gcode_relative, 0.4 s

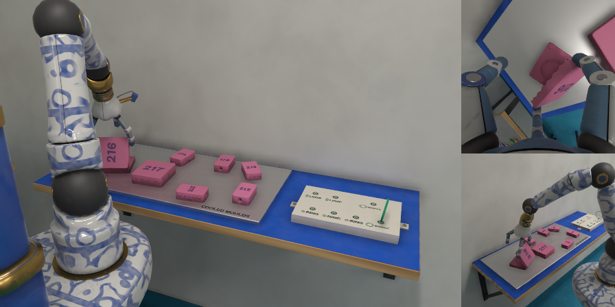R 483 244 104, 30 12 -94, -86 -38 -33, 116, tips 0 -62 148, 61 32 148, -60 32 148. Base. Camera -530 -577 584, 85 35 -40, 38 -92 0

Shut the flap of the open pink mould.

G91 G1 X29.2 Y12.7 Z-32.2 A0.0 B0.0 C0.0 S101.7
